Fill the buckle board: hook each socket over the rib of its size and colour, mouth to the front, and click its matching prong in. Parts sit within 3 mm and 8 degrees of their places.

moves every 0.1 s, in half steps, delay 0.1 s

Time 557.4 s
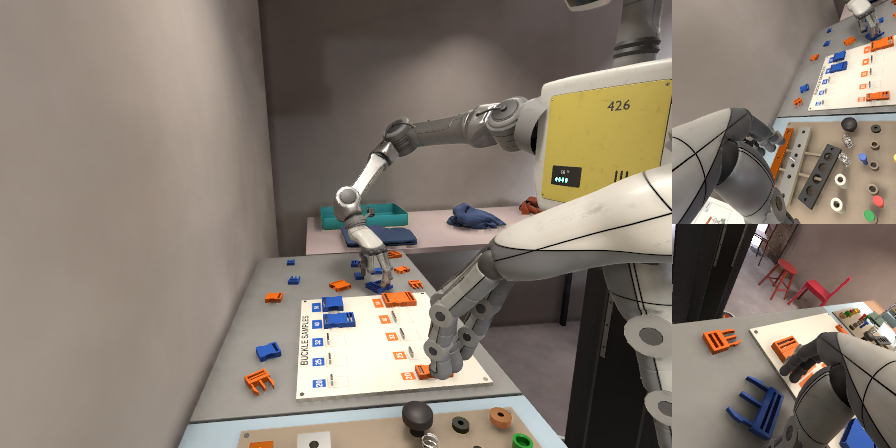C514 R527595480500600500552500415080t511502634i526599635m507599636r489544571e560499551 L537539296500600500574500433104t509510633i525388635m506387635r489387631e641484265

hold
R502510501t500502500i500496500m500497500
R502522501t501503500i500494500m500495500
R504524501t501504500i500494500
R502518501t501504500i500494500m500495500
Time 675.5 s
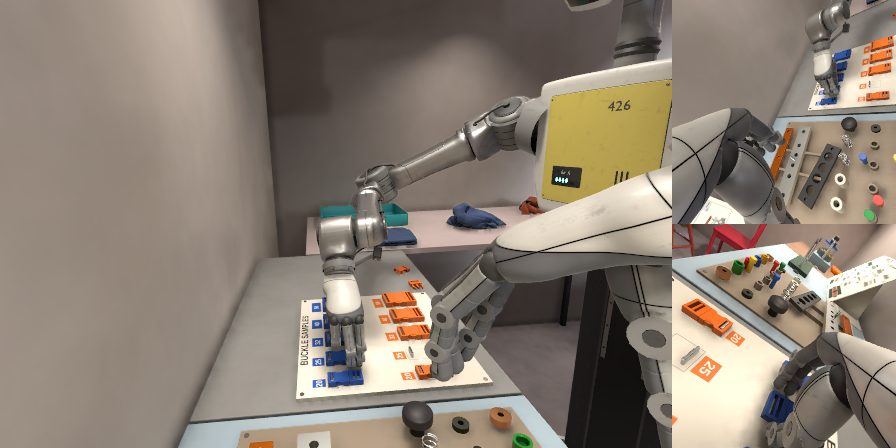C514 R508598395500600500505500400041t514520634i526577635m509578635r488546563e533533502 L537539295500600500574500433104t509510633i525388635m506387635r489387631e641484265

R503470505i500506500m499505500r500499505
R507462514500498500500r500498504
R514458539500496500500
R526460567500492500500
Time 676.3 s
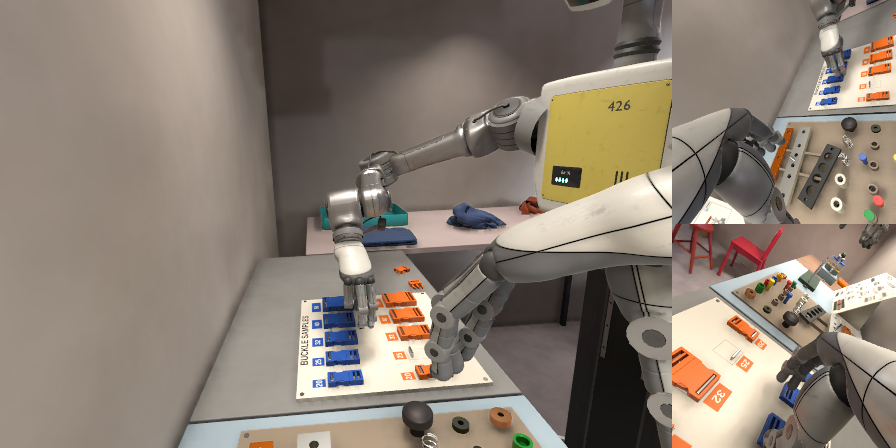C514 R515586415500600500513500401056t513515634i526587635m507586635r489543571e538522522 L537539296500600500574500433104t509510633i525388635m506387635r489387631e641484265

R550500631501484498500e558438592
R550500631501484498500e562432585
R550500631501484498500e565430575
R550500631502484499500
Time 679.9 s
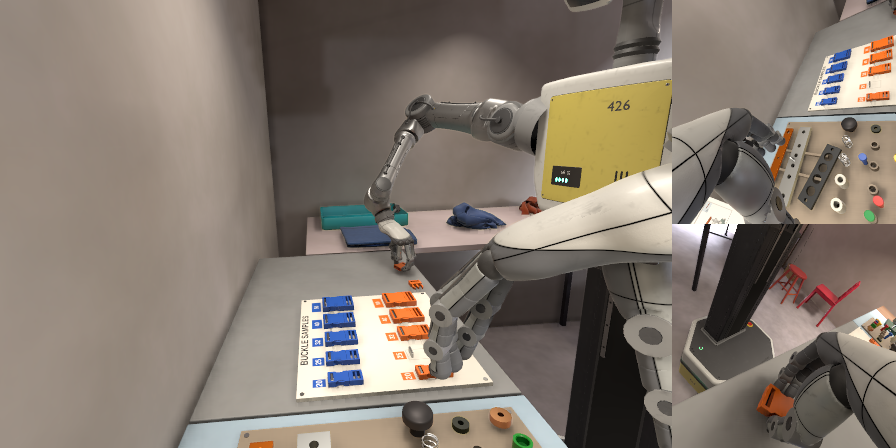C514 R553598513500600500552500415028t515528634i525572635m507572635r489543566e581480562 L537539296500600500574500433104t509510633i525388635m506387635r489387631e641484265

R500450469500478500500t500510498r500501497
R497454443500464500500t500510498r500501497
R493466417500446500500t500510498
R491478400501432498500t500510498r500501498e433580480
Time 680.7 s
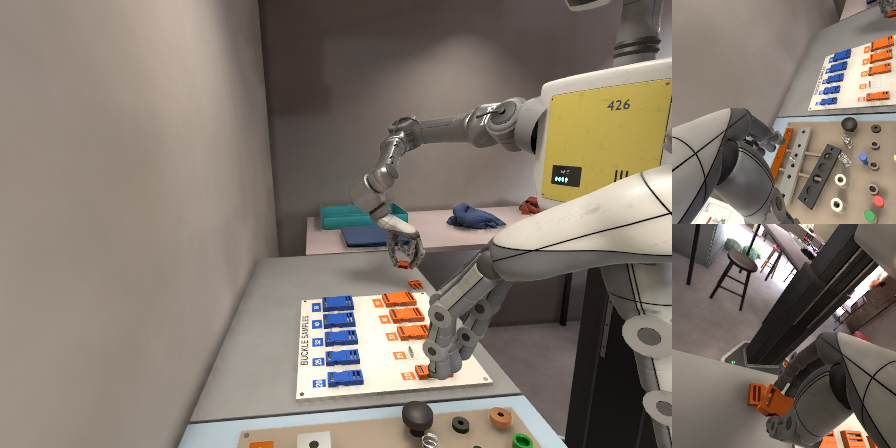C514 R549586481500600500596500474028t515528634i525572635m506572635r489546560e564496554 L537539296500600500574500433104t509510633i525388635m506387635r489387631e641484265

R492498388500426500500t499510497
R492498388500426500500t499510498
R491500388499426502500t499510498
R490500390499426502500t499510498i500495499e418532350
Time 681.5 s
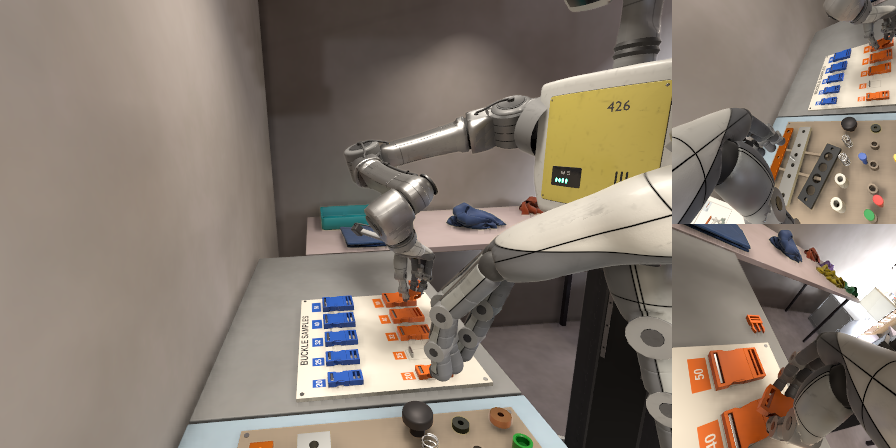C514 R544587432501600500565499576028t515528634i526572635m506571635r489547560e525514497 L537539295500600500575500433104t509510633i525388635m506387635r489387631e641484265

R491510392498426501500t498511497e484448334
R491520394498428499500t498510497e503476348
R492526407498436499500t498510498e515480365
R494528422498446501500t498510498e520490394
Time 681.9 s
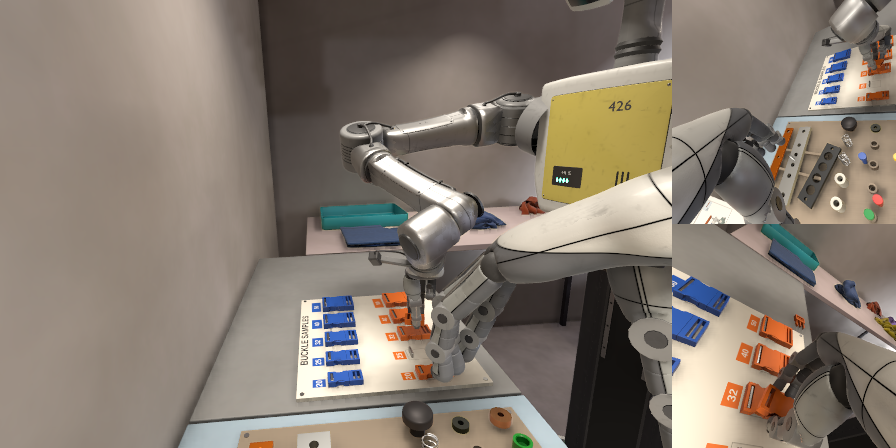C514 R541590409501600501517499599028t515528634i526572635m506571635r489547560e520503461 L537539295500600500574500433104t509510633i525388635m506387635r489387631e641484265

R495524447498462501500t498510498
R498518475498480501500t498511498
R502508494t498511498
Rt498511498
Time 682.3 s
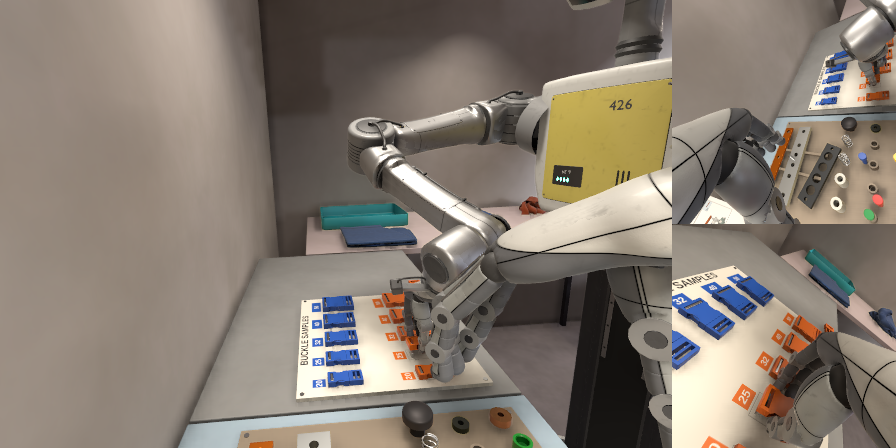C514 R540595399500600501492499600028t515528634i526571635m506571635r489547560e523503445 L537539295500600500575500433104t509510633i525388635m506387635r489387631e641484265

Rt498511497
R501500502t497511497
Rt497510497
Rt497510498m500495499
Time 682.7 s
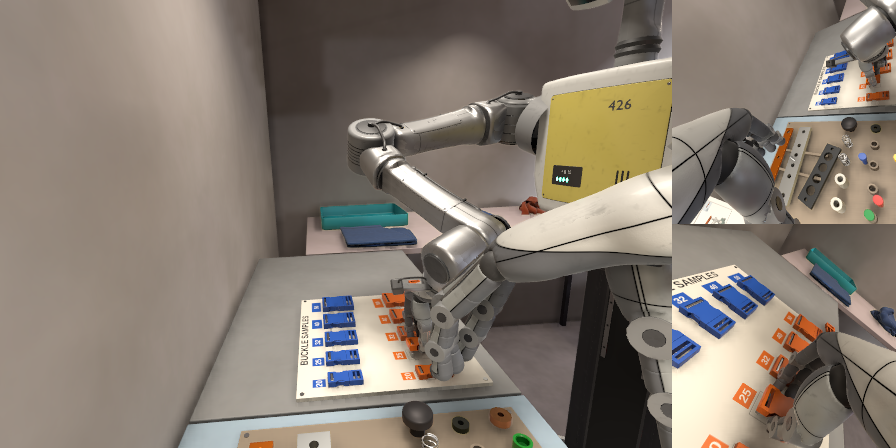C514 R540595399500600500493500600028t515528634i526572635m506571635r489547560e523503445 L537539295500600500574500433104t509510633i525388635m506387635r489387631e641484265

R501498504t497510498
R500500506t497510498
R501500504t497511497
Rt497511497
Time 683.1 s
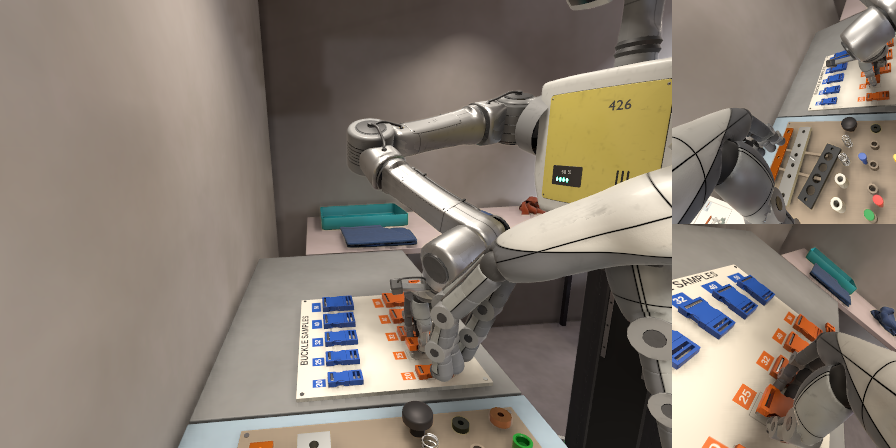C514 R540595399500600500493500600028t515527634i526571635m506571635r489547560e523503445 L537539295500600500575500433104t509510633i525388635m506387635r489387631e641484265

Rt497511497
Rt497510498m500495498
R501500502502500501500t497510498
R502506501508498500500t497510498
R502510501510498501500t497511497
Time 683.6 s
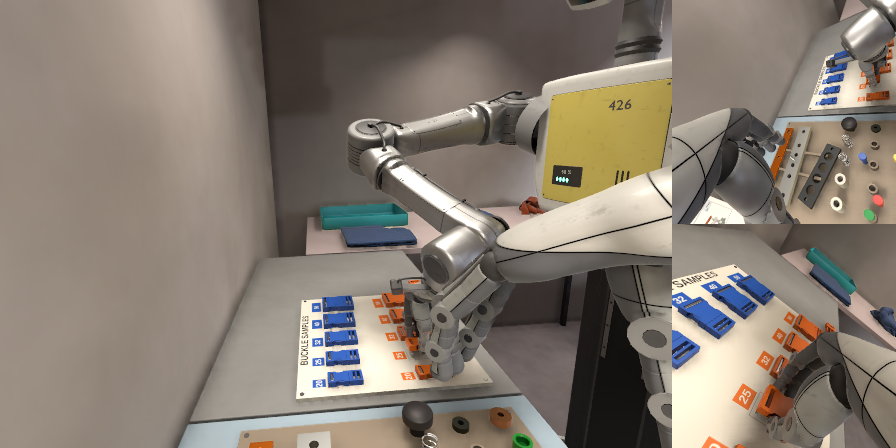C514 R540595399500600501493499600028t515527634i526571635m507571635r489547560e523503445 L537539295500600500574500433104t509510633i525388635m506387635r489387631e641484265

R502510501t496511497
R501510502t496511497
R501512504t496510498
R501510502t496510498
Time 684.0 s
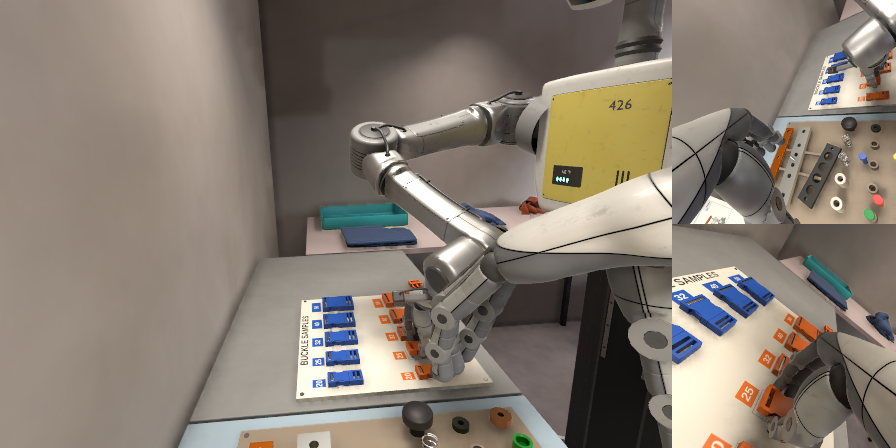C514 R540598399500600505492495600028t515528634i526571635m507571635r489547560e525505442 L537539295500600500575500433104t509510633i525388635m506387635r489387631e641484265

Rt496510498
Rt496510497
Rt496510497
Rt496510498
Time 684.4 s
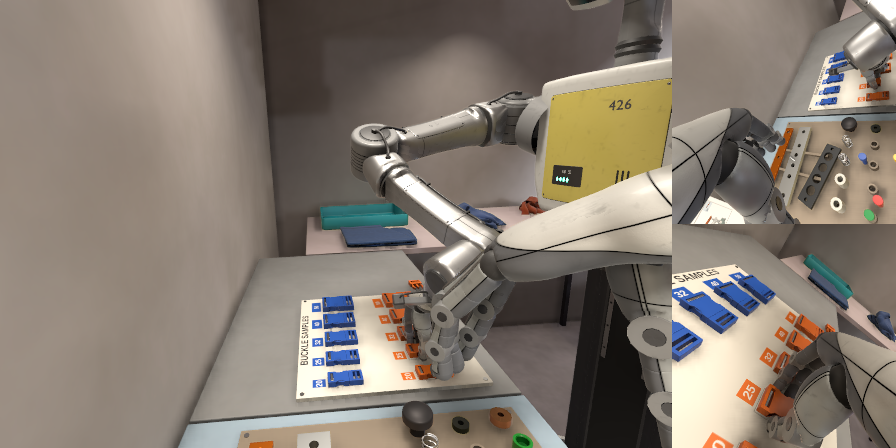C514 R540599399500600505492495600028t515528634i526572636m507572635r489547560e525506442 L537539295500600500574500433104t509510633i525388635m506387635r489387631e641484265

Rt498505499i500497499m500497499
R499498502t500500501i500499500m500499500
Rt500499500i500501500m500501500
hold
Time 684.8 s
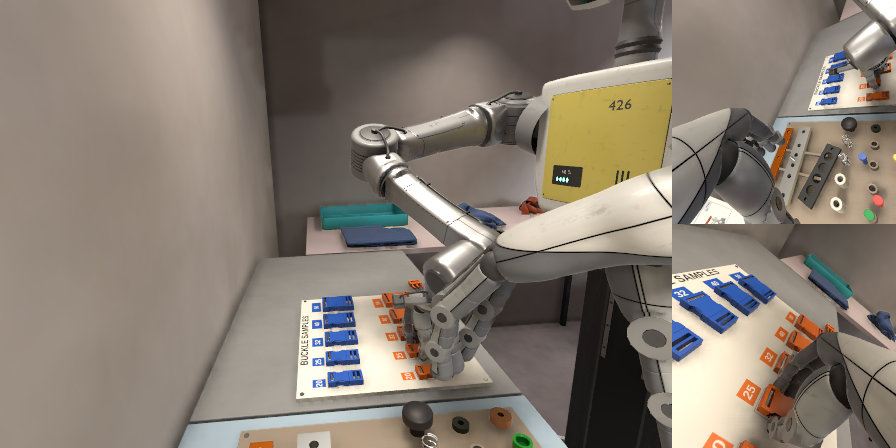C514 R540599399500600505492495600029t515527634i526572636m507572635r489547560e525506442 L537539295500600500574500433104t509510633i525388635m506387635r489387631e641484265

R501498502t500499500i500501500m500501500
Rt500499500i500501500m500501500
R501496502t499495500i500505500m500505500
R501492502t499492500i500509500m500509500r500498505
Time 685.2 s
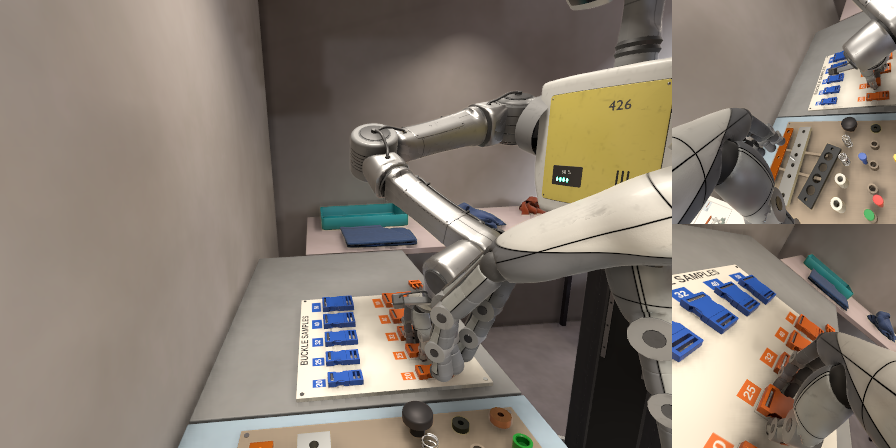C514 R540599399500600505492495600032t514526634i526574636m507574636r489547560e525506442 L537539295500600500574500433104t509510633i525388635m506387635r489387631e641484265

R501488502t498489500i500511500m500511500r500497507
R501484502t499493500i500508500m500508500r500497507
R501478504r500499505
R502470507500502500500r500500504e496472501
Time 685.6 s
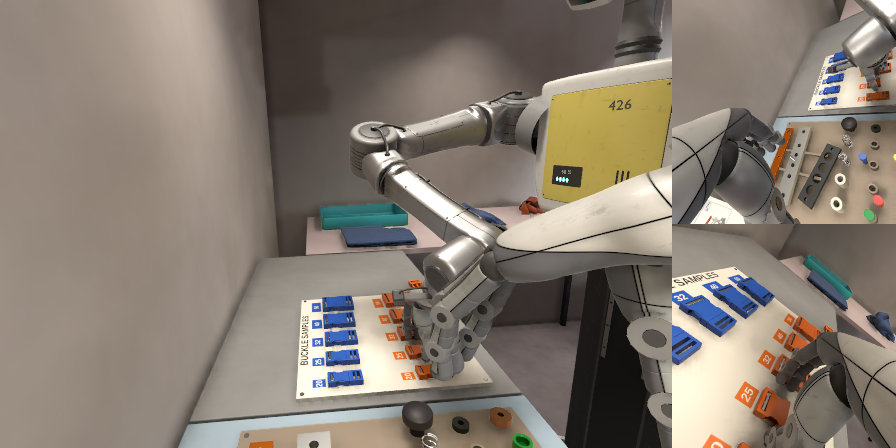C514 R540597399500600505492495600054t513515634i526585636m507585636r489544567e524505442 L537539295500600500574500433104t509510633i525388635m506387635r489387631e641484265

R506466524500512500500e492450506
R511464551500526500500e485446531
R516468581498540499500
R519478607498552499500
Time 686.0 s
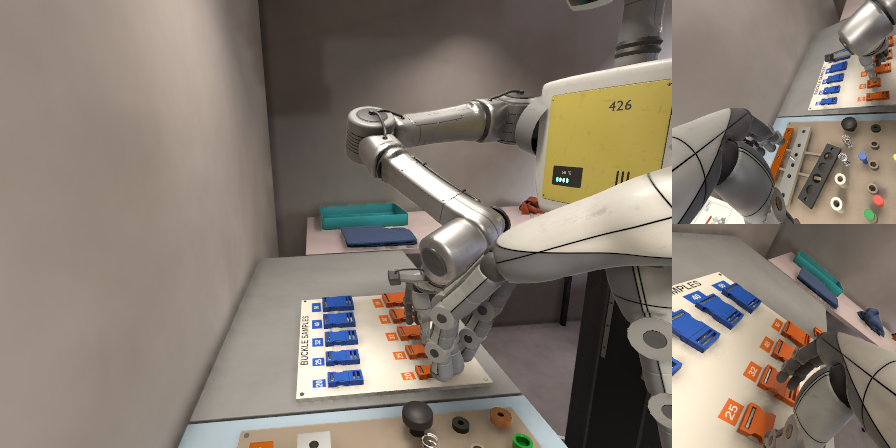C514 R541590404500600505501495600056t513514634i526586636m507586636r489544571e522496446 L537539295500600500574500433104t509510633i525388635m506387635r489387631e641484265

R521490622498560499500
R524496627499564498500
R526498627499564498500
R526500629500564500500
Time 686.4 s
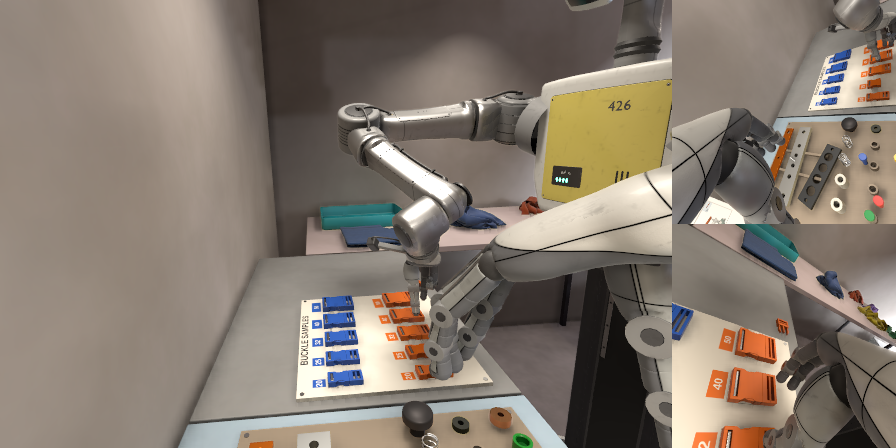C514 R546587428501600502542498591056t513514634i526586636m507586636r489544571e519492472 L537539296500600500574500433104t509510633i525388635m506387635r489387631e641484265

R526502629500566500500
R526502629500566500500
R526508627500564500500
R527516625499562502500
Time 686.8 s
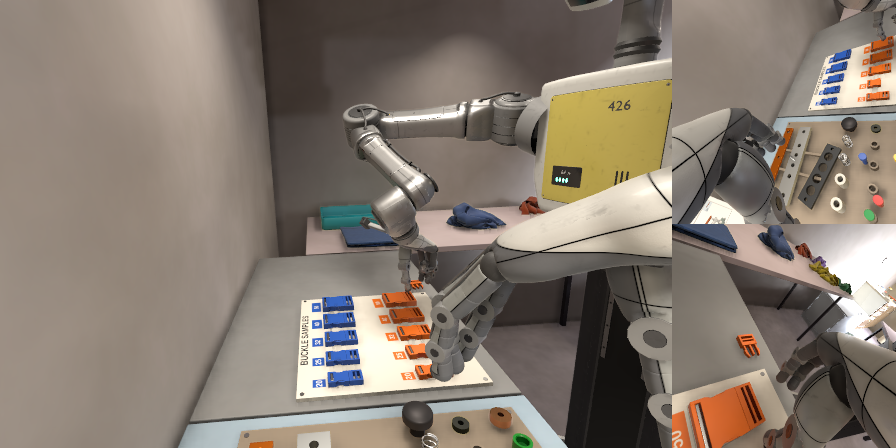C514 R551587455501600501579499561056t513514634i526586636m507586636r489544571e525490507 L537539295500600500575500433104t509510633i525388635m506387635r489387631e641484265

R525522616499558502500
R522526603500552500500
R517524577500538500500
R509518546500522500500
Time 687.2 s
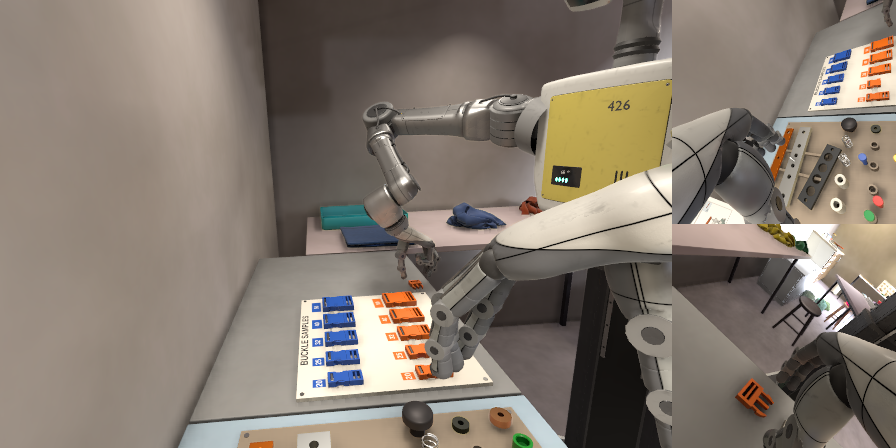C514 R556592479500600500598500521056t513514634i526586636m507586636r489544571e543487536 L537538296500600500575500433104t509510633i525388635m506387635r489387631e641484265

R505510520502510501500
R502504507502504501500
hold
hold
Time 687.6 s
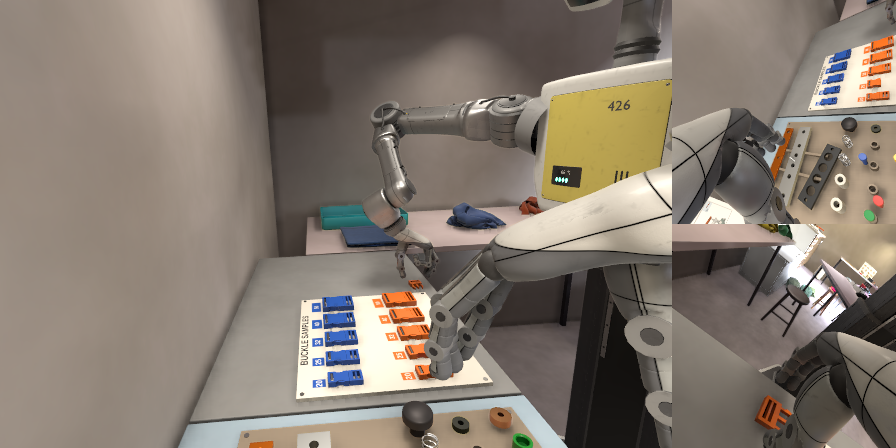C514 R558595486500600500599500510056t513515634i526586636m507586636r489544571e548486541 L537539296500600500575500433104t509510633i525388635m506387635r489387631e641484265

hold
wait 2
R501498498
R501498496
hold
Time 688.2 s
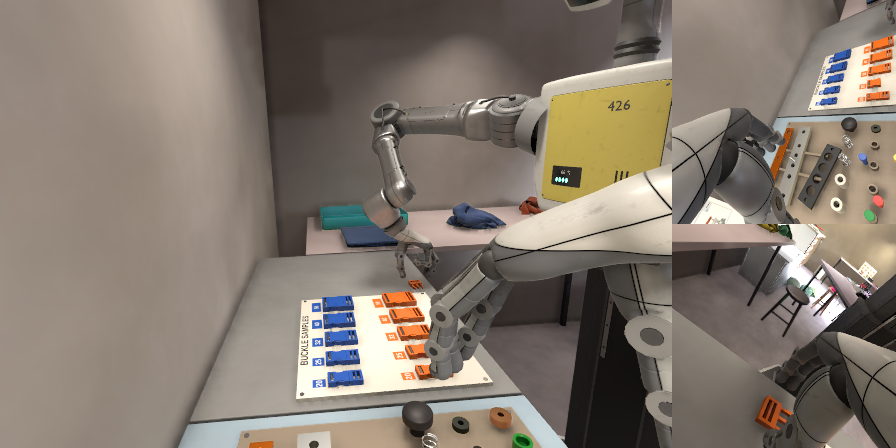C514 R557595486500600500599500510056t513515634i526586636m507586636r489544571e548486541 L537539296500600500574500433104t509510633i525388635m506387635r489387631e641484265

hold
hold
R501510502t501504500i500496500m500496500
R501522502t501505501i500495500m500494500e490512491
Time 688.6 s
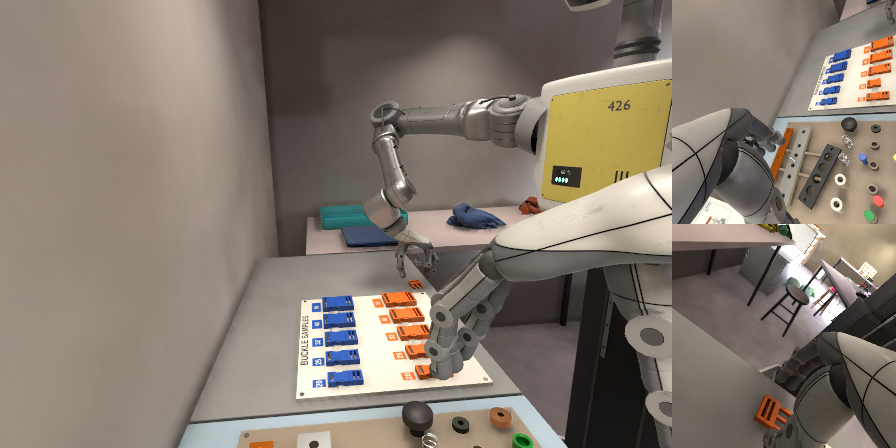C514 R557595485500600500599500510055t513515634i526586636m507586636r489544571e548486541 L537539296500600500574500433104t509510633i525388635m506387635r489387631e641484265

R502524501t501505501i500495500e487510488
R502518501t501504500i500494500m500494500
R502514501t501505500i500494500m500494500
R502512501t501505500i500494500m500494500
